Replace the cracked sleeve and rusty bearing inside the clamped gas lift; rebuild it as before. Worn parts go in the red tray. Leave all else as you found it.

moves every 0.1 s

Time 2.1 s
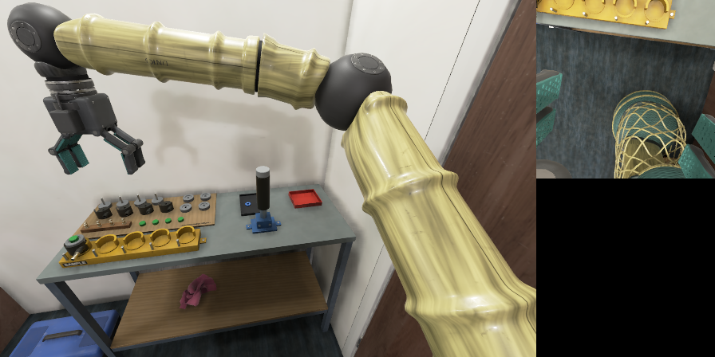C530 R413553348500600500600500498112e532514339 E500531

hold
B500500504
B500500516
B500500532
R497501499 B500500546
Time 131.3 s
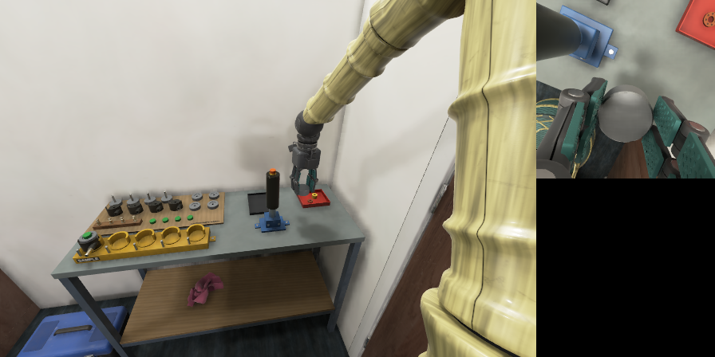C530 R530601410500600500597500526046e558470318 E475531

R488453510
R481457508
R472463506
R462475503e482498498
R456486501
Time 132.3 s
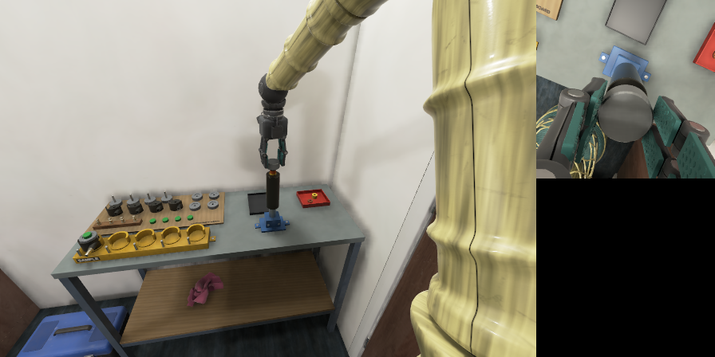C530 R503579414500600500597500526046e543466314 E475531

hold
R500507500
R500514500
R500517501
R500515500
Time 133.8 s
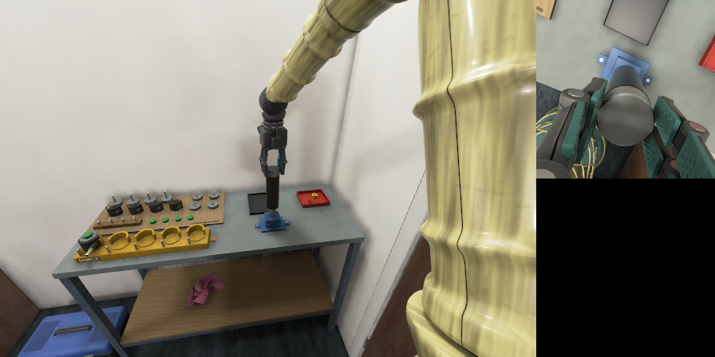C530 R503588414500600500597500526046e542468318 E475531

R500497500
hold
hold
hold
R499497499500500500524
hold
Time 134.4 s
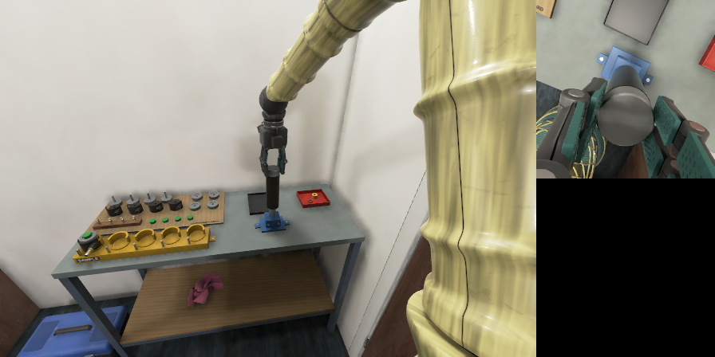C530 R503587414500600500597500526049e542468317 E475531

hold
R500500500
R500494500
R500483500
R498473496500500500530
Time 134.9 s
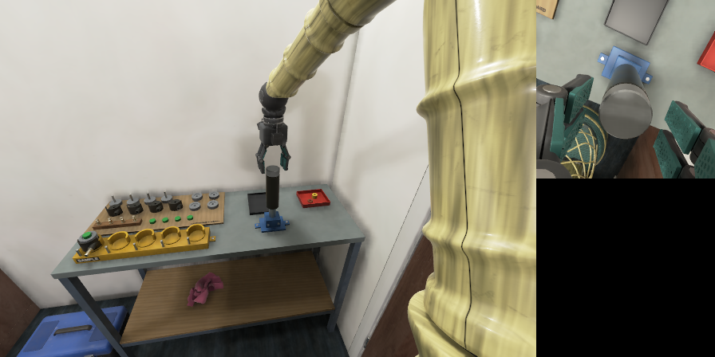C530 R503583414500600500597500526070e542467315 E475531

R495469492
R489469484
R482469474
R479472470
R481477473
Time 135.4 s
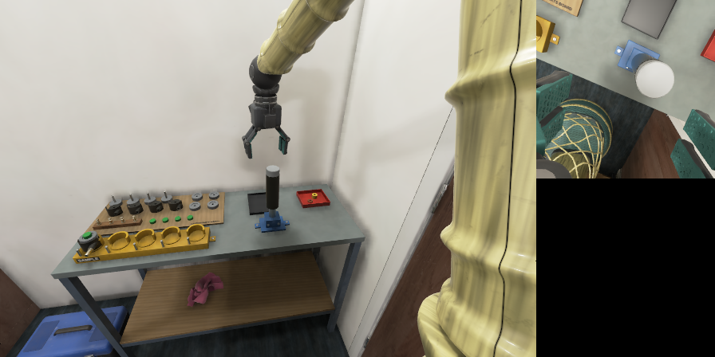C530 R496567404500600500597500526100e541461303 E475531

R488485483
R495494493
R499499499
hold
hold
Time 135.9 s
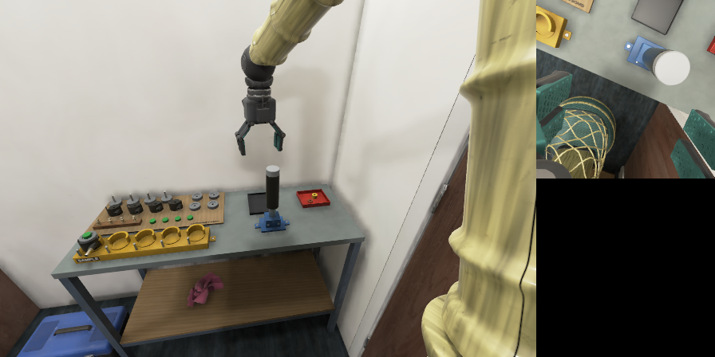C530 R493563399500600500597500526100e540459298 E475531

hold
hold
hold
hold
hold
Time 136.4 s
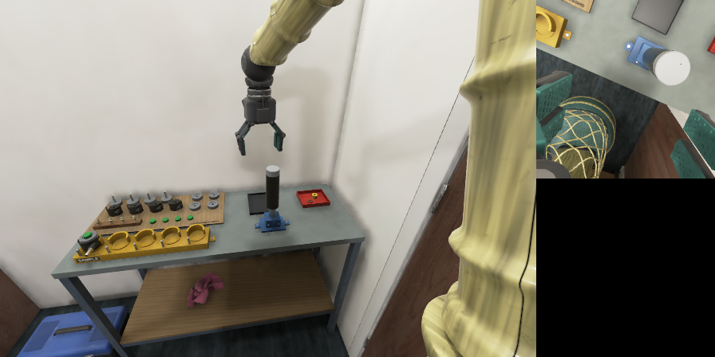C530 R493563399500600500597500526100e540459298 E475531

hold
hold
hold
hold
hold
